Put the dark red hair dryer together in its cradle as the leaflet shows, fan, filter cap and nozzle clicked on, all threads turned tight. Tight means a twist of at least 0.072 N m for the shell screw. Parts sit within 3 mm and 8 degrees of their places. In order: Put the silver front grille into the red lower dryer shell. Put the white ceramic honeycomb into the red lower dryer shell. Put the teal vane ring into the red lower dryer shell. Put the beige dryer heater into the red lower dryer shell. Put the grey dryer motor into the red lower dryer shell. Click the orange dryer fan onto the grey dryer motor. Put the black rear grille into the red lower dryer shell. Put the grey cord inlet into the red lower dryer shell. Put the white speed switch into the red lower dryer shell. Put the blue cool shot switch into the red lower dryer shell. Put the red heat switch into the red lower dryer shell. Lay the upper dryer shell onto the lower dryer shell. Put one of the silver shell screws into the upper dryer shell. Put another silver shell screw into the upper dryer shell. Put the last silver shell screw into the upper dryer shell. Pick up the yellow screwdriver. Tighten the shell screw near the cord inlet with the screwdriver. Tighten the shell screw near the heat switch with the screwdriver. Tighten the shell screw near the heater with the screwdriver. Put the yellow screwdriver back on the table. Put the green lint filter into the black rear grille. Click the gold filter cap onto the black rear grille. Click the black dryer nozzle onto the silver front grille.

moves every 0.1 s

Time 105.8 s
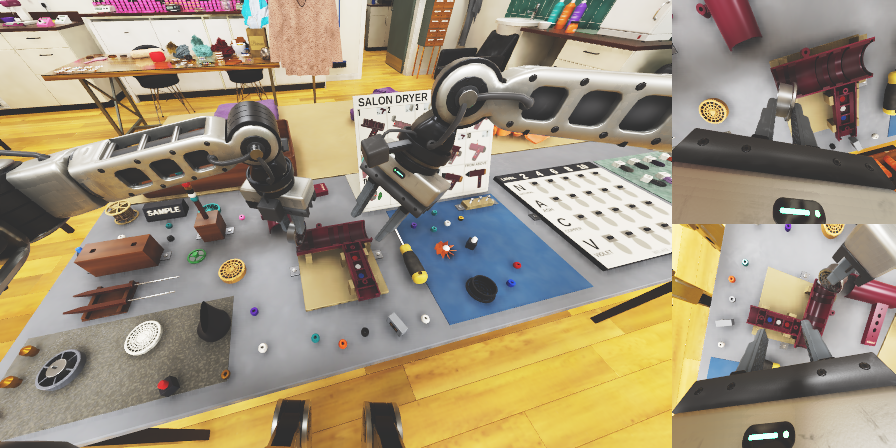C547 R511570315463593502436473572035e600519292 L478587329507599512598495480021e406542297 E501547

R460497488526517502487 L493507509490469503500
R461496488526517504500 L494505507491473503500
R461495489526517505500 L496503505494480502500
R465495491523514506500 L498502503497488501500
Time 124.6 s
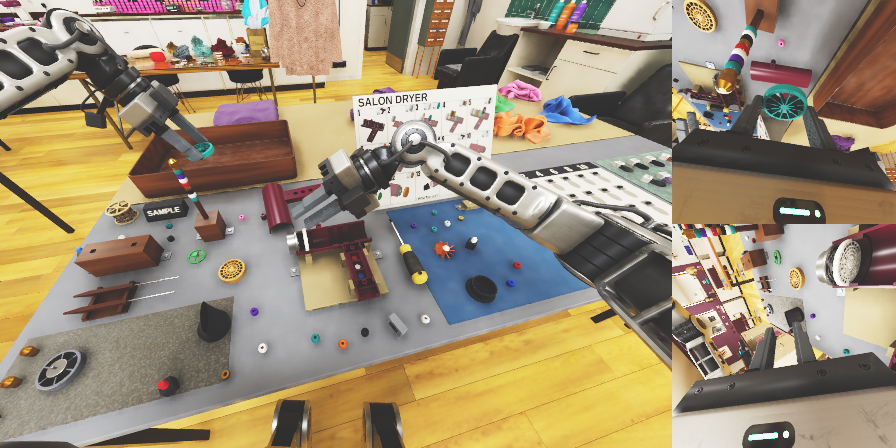C547 R483571320417553480551585513025e588559293 L427563364547587513476499597057e391527286 E501547

L541512458501500490500
L544513455502500490500
L545514453502500489500
L545515453502500489500
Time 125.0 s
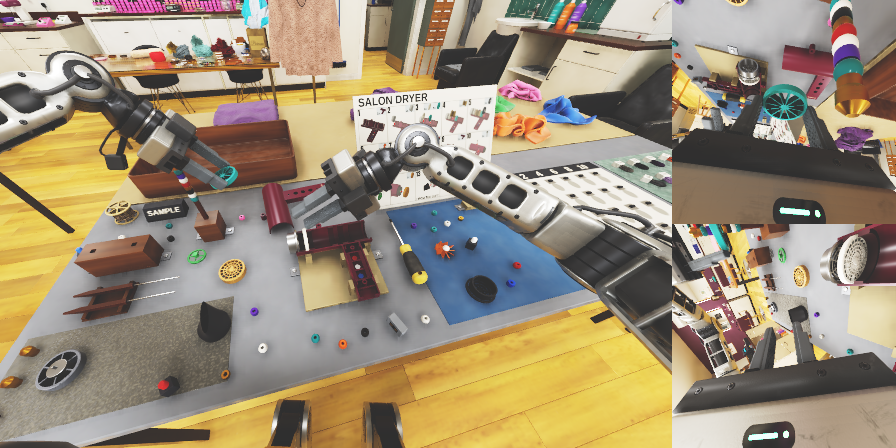C547 R483570320416550479549586512025e588560292 L445568345559579515476499597057e381532272 E501547

L546515454502500489500
L546514454502500490500
L545513454502501490500e493501485
L539512459502501491500e495503488
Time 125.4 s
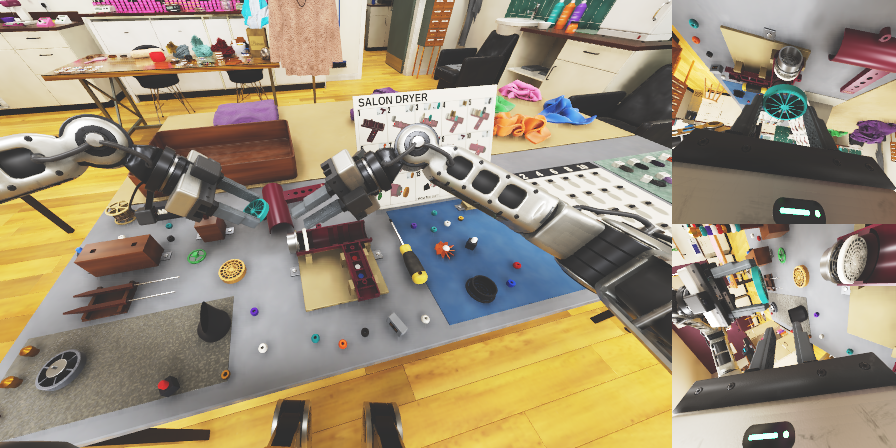C547 R483570320416550479549586512025e588560293 L464574326570569518476500597057e376534264 E501547

L528508470501500493500e498505493
L517505482501500496500e499503497
L508503492500500498500e500500500
L502501498
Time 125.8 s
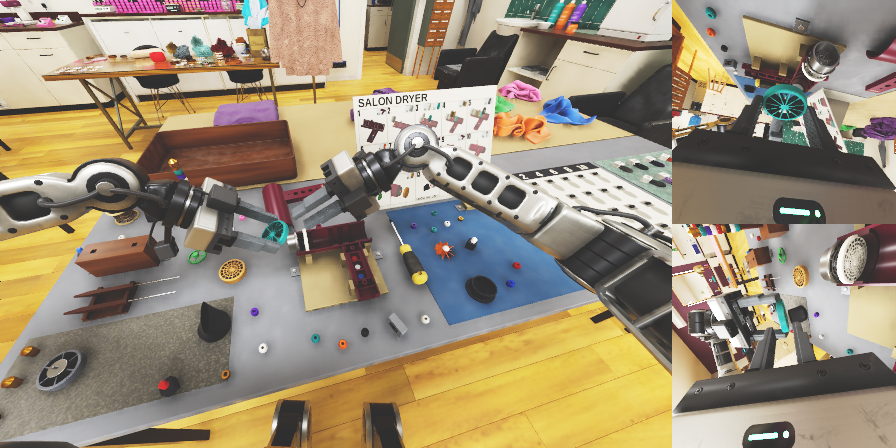C547 R483571320416550479549586512025e588560292 L473577317574564519476500597057e376535262 E501547

hold
hold
hold
R492504497
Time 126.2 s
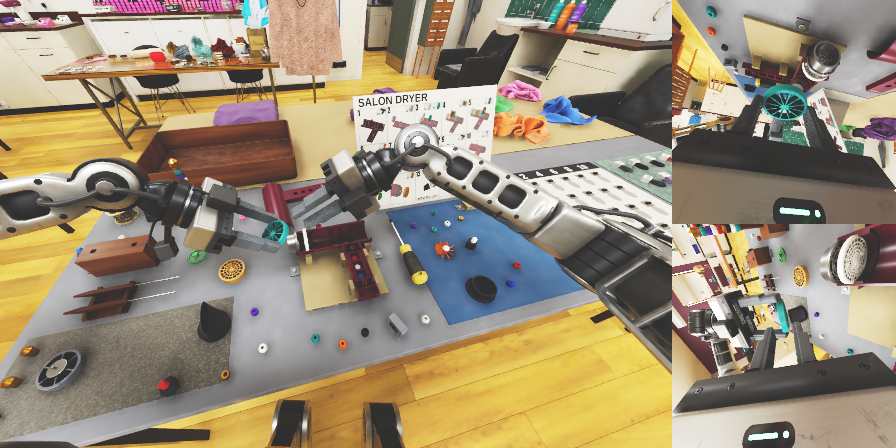C547 R483570320416550479549586512025e588560293 L473577317574564519476500597057e376535262 E501547

R485508495500499500500
R482510495
R484509496
R489507497
